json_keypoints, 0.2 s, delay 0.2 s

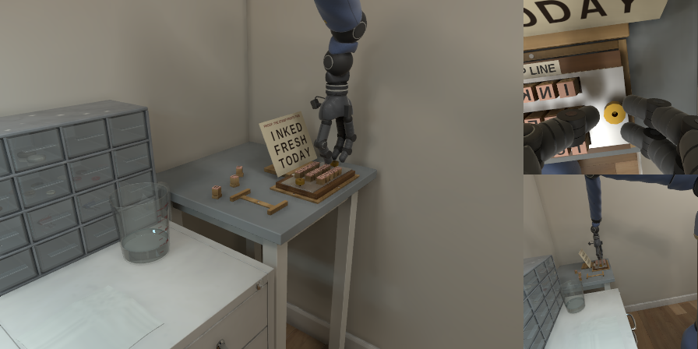R -132 -991 58, -2 -1 -100, -95 -31 2, 22, tips 0 -23 176, 15 21 178, -15 22 178. Base. Camera 445 -89 409, -34 -87 -36, -93 37 -1
{"arm": {"points": [-129.4, -990.5, 178.3, -111.6, -984.6, 58.0, -151.5, -997.8, 58.8], "thumb": [0.0, -23.0, 176.4], "index": [15.2, 21.3, 177.9], "middle": [-15.2, 21.6, 177.7]}, "base": [0.0, 0.0, 0.000]}

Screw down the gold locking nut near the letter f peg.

{"arm": {"points": [-131.5, -989.4, 177.6, -124.2, -970.5, 57.5, -141.7, -1008.7, 57.7], "thumb": [0.0, -22.4, 176.3], "middle": [-15.2, 21.7, 177.6]}}
